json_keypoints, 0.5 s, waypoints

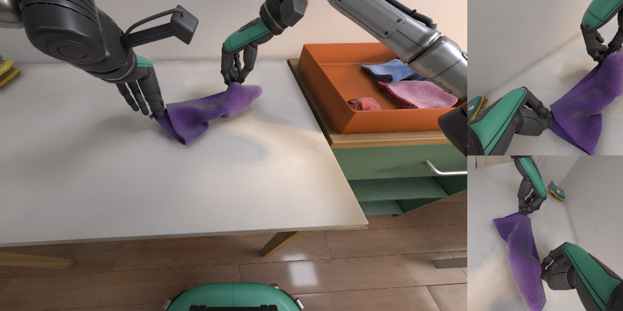R 641 -11 858, 1 4 -100, 24 97 4, 0, tips 15 48 122, 20 63 126, 4 45 123, -13 50 122, -27 52 110. L 543 163 856, 4 0 -100, -96 -29 -4, 0, tips 15 -38 125, 20 -51 126, 4 -53 125, -13 -47 121, -28 -49 109. Base. Head 0 32. Camera 245 0 1087, 59 0 -80, 0 -100 0
{"right": {"points": [639.9, -15.3, 977.9, 638.8, -20.8, 857.6, 643.6, -1.4, 858.4], "thumb": [14.5, 47.7, 122.4], "index": [20.3, 63.4, 125.8], "middle": [4.4, 45.4, 122.7], "ring": [-12.5, 50.2, 122.1], "little": [-27.5, 51.6, 109.6]}, "left": {"points": [538.5, 163.0, 975.7, 533.6, 160.2, 855.5, 552.7, 166.0, 856.2], "thumb": [14.8, -38.1, 125.5], "index": [20.2, -51.0, 125.8], "middle": [4.1, -53.2, 125.1], "ring": [-12.9, -46.8, 121.1], "little": [-27.8, -49.3, 109.3]}, "base": [0.0, 0.0, 0.000], "head": [-0.001, 0.559]}

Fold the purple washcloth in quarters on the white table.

{"right": {"points": [635.6, -24.9, 1007.6, 635.2, -25.5, 887.2, 641.2, -6.5, 888.7], "thumb": [19.8, 75.3, 105.8], "index": [20.0, 42.5, 117.7], "middle": [4.7, 40.9, 119.8], "ring": [-12.5, 50.3, 122.1], "little": [-27.5, 52.1, 109.6]}, "left": {"points": [542.6, 160.6, 1005.0, 542.2, 159.2, 884.6, 561.8, 163.1, 886.2], "thumb": [20.1, -76.9, 105.8], "index": [19.2, -29.2, 116.2], "middle": [4.7, -43.4, 120.3], "ring": [-13.0, -46.9, 121.1], "little": [-27.7, -49.3, 109.3]}}
